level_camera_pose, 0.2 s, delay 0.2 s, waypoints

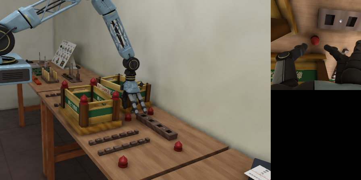R 2 565 1433, 2 100 -3, 58 -3 -82, 55, tips 0 -40 176, 30 125 157, 0 38 178, -30 125 157. Base. Camera 648, 2 30 95, 100 -7 0
R501641608502600497558497418055t500500500i500500500m500500500r500500500 B500500500

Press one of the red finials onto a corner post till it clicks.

R500651609502600497558496419050t500504500i500500501m500496500 B500500501
